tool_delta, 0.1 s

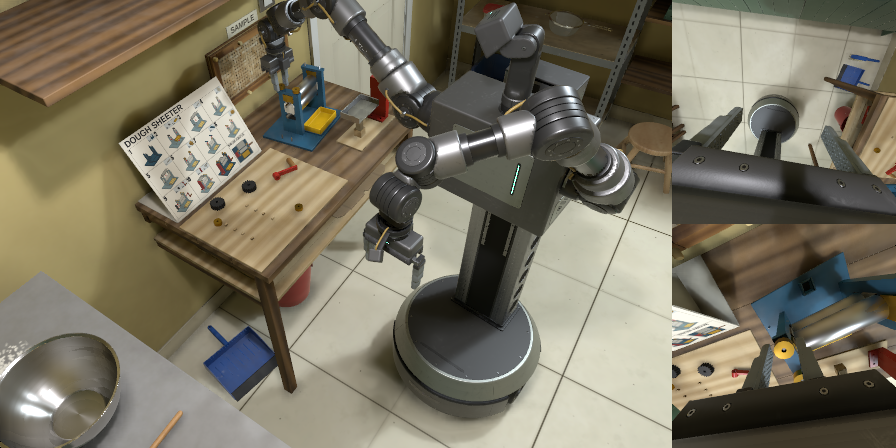R -242 1005 1606, 1 100 0, 66 -1 75, 33. L 75 885 690, 0 100 0, -75 0 66, 110. Base. Camera 1213, -4 73 68, 100 5 0

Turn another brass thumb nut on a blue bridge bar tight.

R500500500500500444500 L500500500 B500500500
